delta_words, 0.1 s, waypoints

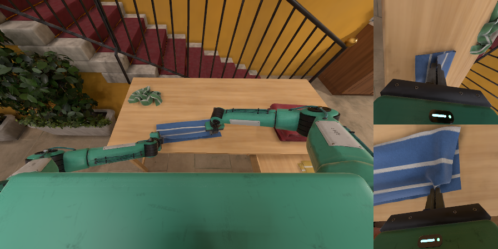R 170 748 410, 0 100 6, 100 -1 10, 2. L -183 748 377, 0 73 68, -11 -68 73, 2. Base. Head 0 57. Camera 1606, 0 84 54, 100 0 0

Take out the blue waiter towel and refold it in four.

R left 1 tipaway 0 close 1 L down 10 near 2 tipaway 1 close 2 B500500500 E501495
